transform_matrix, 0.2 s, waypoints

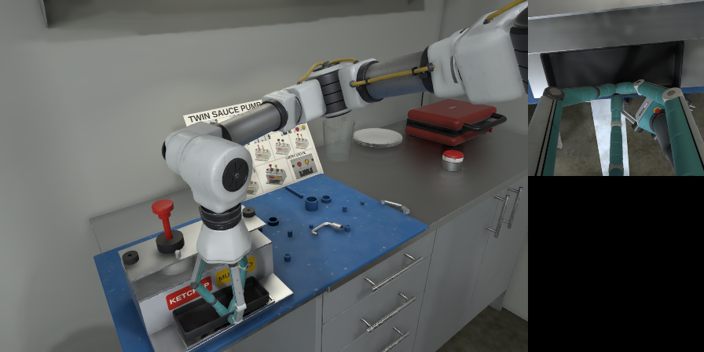R 463 -240 46, 5 -4 -100, -100 5 -5, 0, tips 0 -6 199, 5 1 199, -7 5 200. Base. Camera 381 203 525, 1 -90 -43, -100 2 -6
matrix: -0.048 -0.998 0.048 0.463 -0.998 0.047 -0.038 -0.240 0.036 -0.050 -0.998 0.046; gripper: 0.000; thumb: 0.000 -0.006 0.199; index: 0.005 0.001 0.199; middle: -0.007 0.005 0.200
base: 0.000 0.000 0.000

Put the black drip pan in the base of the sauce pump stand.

matrix: -0.049 -0.998 0.048 0.460 -0.998 0.047 -0.039 -0.243 0.037 -0.050 -0.998 0.045; thumb: 0.000 0.003 0.195; index: -0.006 -0.004 0.194; middle: 0.005 -0.004 0.194
